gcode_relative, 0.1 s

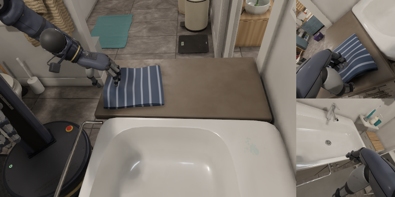R 555 98 1091, 0 0 -100, 100 0 0, 96, tips 15 -12 123, 21 106 124, 4 106 125, -13 107 122, -28 104 102. L 399 381 887, 5 6 -100, -60 -80 -8, 47, tips 15 -16 124, 21 -78 125, 4 -78 125, -12 -78 122, -28 -81 110. Camera 980 195 1434, -58 34 -74, 61 78 -12

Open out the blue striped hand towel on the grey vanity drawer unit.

T2 G91 G1 X0.0 Y-0.1 Z-5.9 A0.0 B0.0 C0.0 S47.4
